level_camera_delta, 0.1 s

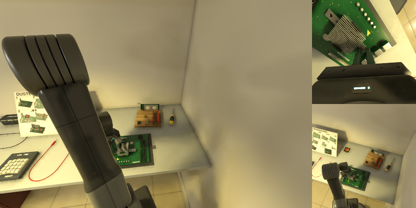R -245 609 418, 0 100 0, -50 0 -86, 13. Base. Camera 651, 0 57 82, 100 0 0

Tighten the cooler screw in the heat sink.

R498500497500441500500 B500500500
